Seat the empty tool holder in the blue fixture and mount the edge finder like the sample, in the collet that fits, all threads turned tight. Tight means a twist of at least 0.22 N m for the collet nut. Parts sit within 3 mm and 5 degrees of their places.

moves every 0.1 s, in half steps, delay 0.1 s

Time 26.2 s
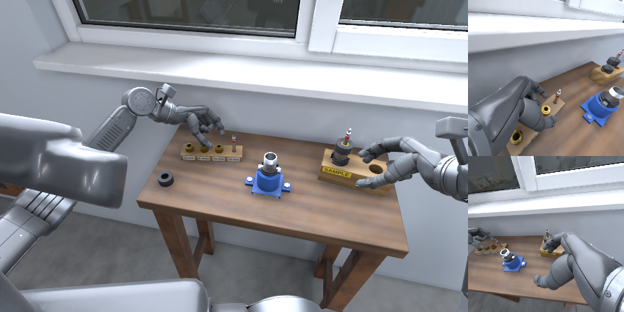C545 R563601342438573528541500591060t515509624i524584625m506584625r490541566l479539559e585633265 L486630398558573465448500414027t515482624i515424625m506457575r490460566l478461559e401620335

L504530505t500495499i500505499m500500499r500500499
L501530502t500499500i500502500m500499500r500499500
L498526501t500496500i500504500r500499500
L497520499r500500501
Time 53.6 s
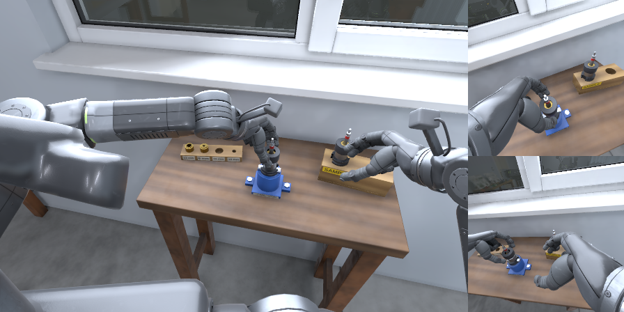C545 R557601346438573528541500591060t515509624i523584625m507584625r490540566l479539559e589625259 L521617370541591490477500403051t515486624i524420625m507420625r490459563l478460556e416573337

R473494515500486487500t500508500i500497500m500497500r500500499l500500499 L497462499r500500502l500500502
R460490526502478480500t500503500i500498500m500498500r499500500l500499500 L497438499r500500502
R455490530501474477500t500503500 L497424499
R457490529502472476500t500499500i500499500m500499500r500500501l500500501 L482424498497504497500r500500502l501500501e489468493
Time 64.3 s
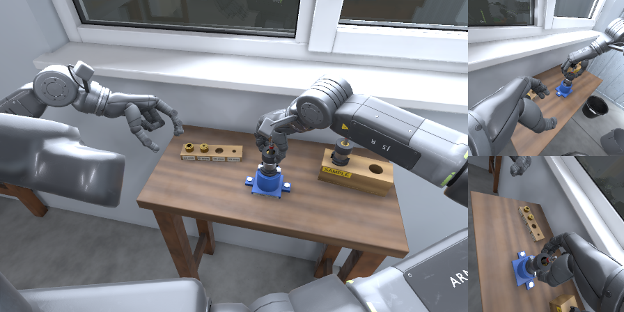C545 R522616370500600500449500586036t515521624i524572626m506572625r490541562l479540556e589571293 L463601367555573459440500420052t515487624i524420625m507420625r490459566l478461560e358592327

R499498496500538500500r500500497l501501498e496494506
R499498496499564498500t501511498r500500497l500501498
R499498496499582498500
R499498498499596498500r500501497l500500498e464446544
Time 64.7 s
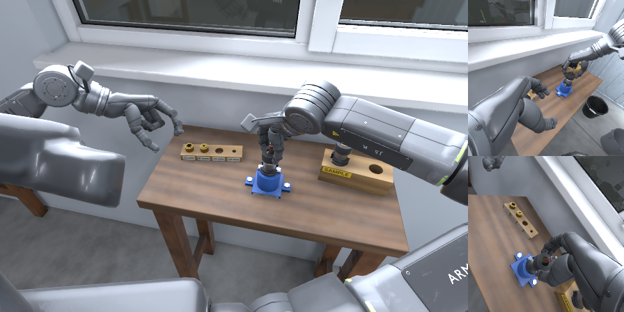C545 R522616370500600499486501599035t514521624i524572626m507572625r490541559l479541554e587567295 L463601367555573459440500420052t515487624i524420625m507420625r490459566l478461560e358592327

R499498498500602500500
R497498497500608500500t502511498l500501498
R499498498499608498500e421434573
R499498498499610498500r499501499
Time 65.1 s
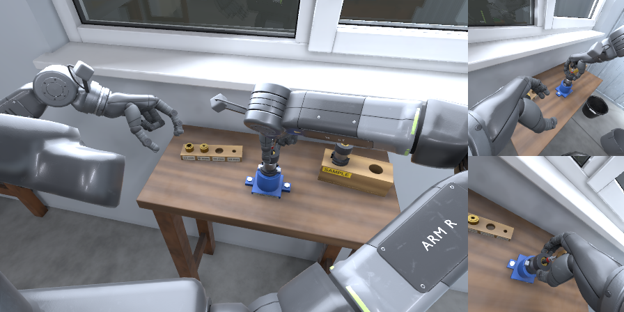C545 R522616370499600499557501582035t515521624i524571626m507571625r491541557l478541552e574553308 L463601367555573459440500420052t515487624i524420625m507420625r490459566l478461560e358592327

R497498499499610498500e416460570
R499498498502608499500
R499498498502608499500e430488555
R499498498500594500500t501506499i500497499m500497499
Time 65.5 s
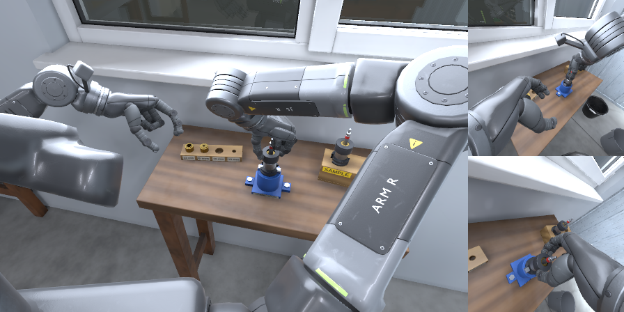C545 R522616370500600500598500518035t515521624i524571626m507571625r490542556l478542551e558547320 L463601367555573459440500420052t515487624i524420625m507420625r490459566l478461560e358592327

R499498498500576500500t501500500i500501500m500501500
R499496498500538500500t500499500
R499498498500490500500t501499500i500502500m500501500e504506501
R499498498500446500500t500498500i500502500m500502500e528506484
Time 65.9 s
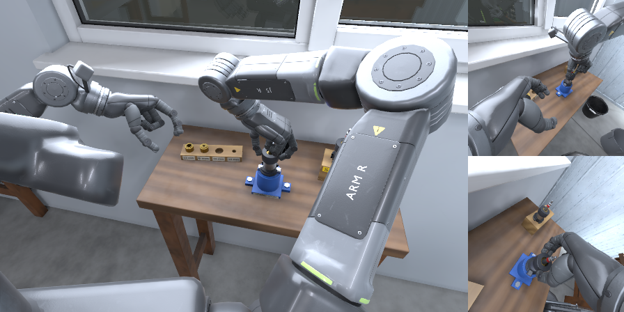C545 R522616370500600500599500490039t515519624i524573626m507573625r490542556l478542551e553547323 L463601367555573459440500420052t515487624i524420625m507420625r490459566l478461560e358592327

R499498498500414500500t500497500i500503500m500503500
R499496498500398500500t500495500i500505500m500506500r500500503l500499501
R499498496500392500500t500497500m500504500r500499504l501498505e576518443
R499498498501392502500t500499500r501497505l500499504
